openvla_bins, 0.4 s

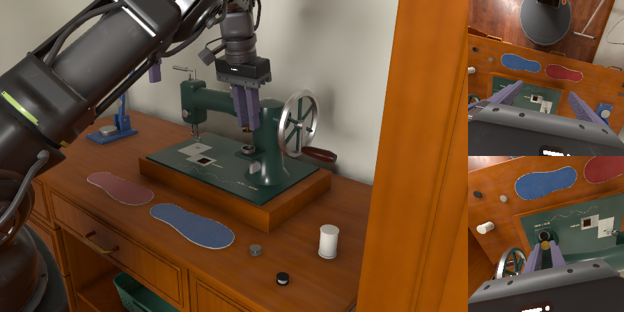R 32 -74 936, 12 85 51, -75 -26 61, 21. L -208 -180 914, 1 92 40, -75 -26 61, 110. Camera 515, -1 -92 -40

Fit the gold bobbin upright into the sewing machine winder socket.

128 135 130 128 128 128 42 128 128 128 128 128 128 255
